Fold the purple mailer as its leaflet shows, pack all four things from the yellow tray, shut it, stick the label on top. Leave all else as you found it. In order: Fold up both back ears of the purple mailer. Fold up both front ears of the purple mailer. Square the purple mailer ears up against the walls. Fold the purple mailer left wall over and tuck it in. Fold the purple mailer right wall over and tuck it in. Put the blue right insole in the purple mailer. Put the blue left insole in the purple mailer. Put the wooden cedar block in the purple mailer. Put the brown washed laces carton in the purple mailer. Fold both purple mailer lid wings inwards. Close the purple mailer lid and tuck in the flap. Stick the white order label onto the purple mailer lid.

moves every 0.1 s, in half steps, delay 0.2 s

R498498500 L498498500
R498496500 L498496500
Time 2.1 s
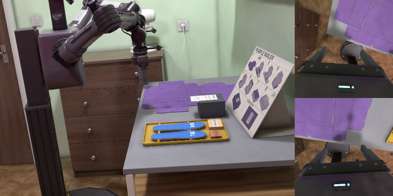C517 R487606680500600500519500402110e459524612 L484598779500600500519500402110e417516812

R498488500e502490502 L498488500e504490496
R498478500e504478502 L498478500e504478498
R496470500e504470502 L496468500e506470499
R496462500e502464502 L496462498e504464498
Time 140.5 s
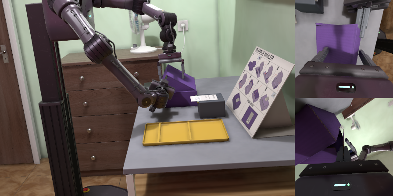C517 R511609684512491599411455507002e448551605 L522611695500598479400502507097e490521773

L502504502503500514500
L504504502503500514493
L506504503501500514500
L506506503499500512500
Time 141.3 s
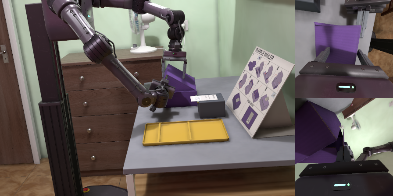C517 R511609684513491599410456508002e448551606 L524609695486597480401487507090e490520765

R494500503500498500508
hold
hold
hold
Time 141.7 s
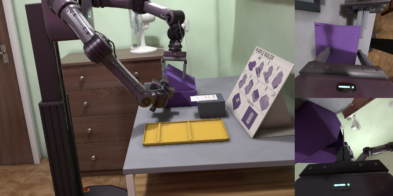C517 R511609684513491599410457508002e448551606 L524609695486597480401488507090e490520765

hold
R495502491
R492504473
R492504457
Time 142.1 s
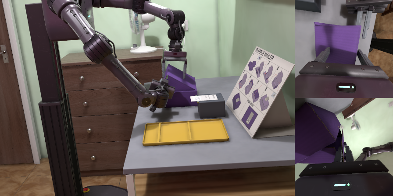C517 R511609684512491599410457507010e448551605 L524609695487597480401488507090e490520765

R490504451
R490504453 L502508504502500504488
R492504457 L506508505
R497502470 L508506505500500502500
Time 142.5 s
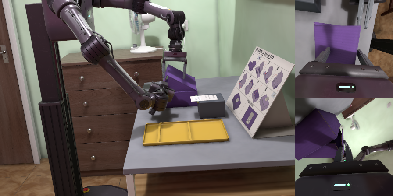C517 R510610675512491599410457507010e446551604 L524609694486597480401487507088e490520765

hold
hold
R496498504
hold
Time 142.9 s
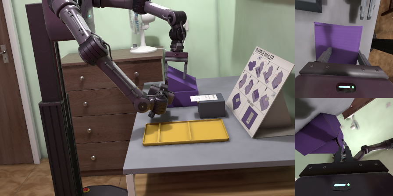C517 R509610669512491599410456507010e443552602 L526610694486597480401487507079e490520763

hold
hold
R506482497507512509504 L493512505501500494500
R515466491515522515508 L491520505499500486500
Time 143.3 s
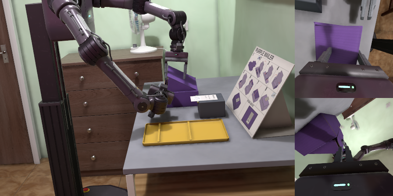C517 R509610669512491599410456507010e443552602 L526610694486597480401487507079e490520763

R517462488516526518500 L491522505499500484500
R517462486516526518512 L491524505499500484500
R518462484518526518500 L491524505498500482500
R519462486518526518504 L492522503497500486509
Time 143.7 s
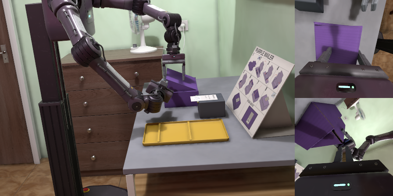C517 R512604667529483594418445515014e437552599 L525613695498598479400499507079e490522769

R517462486517526516500 L494514503500500496500
R516464483517528516503e475494486 L492506501501500506520
R516468483516528518500 L490504501501500510500
R516472483516526518503 L492502497501500510516
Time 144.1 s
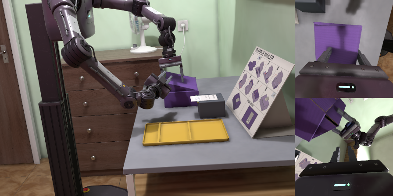C517 R516596663550477584430433523028e429551595 L523616695507597478401508507087e489524773

R515474485516526518500 L492500497501500510500
R513476485518526518500 L492498497499500508500
R512478483519526516500 L490504499
R510482483517526516503 L488510501
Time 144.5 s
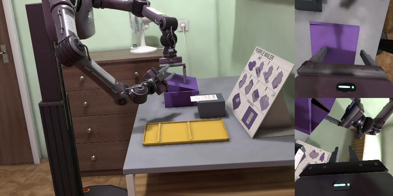C517 R520590659569475568445420526031e424549592 L522616694500598479400502507110e489524771

R511486485516526518500 L488514501
R511488485516526518500 L488514501e501500492
R509492485516526518500 L490514501
R508494483516526518500 L494514501
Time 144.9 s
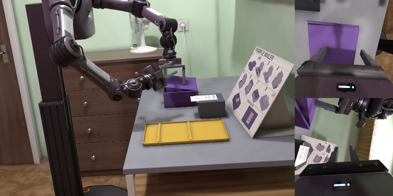C517 R523586655584478549462411524034e419549591 L521618694500598479400501507110e489525771

R507496485516526518500 L496516502
R507498485517528516500 L496512502
R507500485517526516500 L496488502
R505502484516526518500 L498462502500502502484
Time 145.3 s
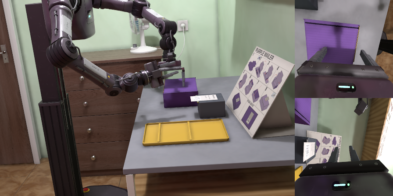C517 R526585650595485529479404518034e416549591 L521621694500598479400501507110e489525770

R505500484514526517500 L511446507
R503502486516526518500 L527444517500500502460
R505502484516526518500 L550444529500500500460
R505504486515524515500 L567444536500500500460
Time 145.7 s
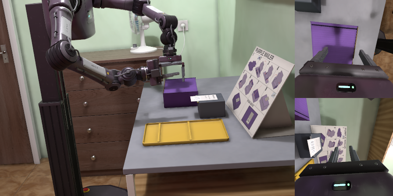C517 R527586646600496508495400509034e415552593 L522613695499598479400500508096e489522771

R501502494509516509500 L575442537500500500460
L567446534500500500460
R498498500 L538466522500500500467
L509488509
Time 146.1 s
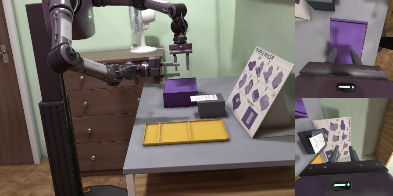C517 R528587644600505493505400499034e415556596 L538600702499598479400500508038e491515771

hold
hold
R498498504
hold
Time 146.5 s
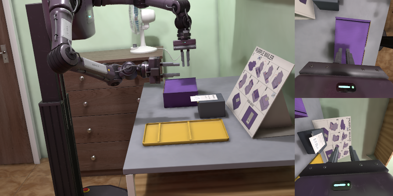C517 R528587644600505493505400499034e414556596 L541597704498598479400500508012e491512770

L500500504
L499500506
hold
hold
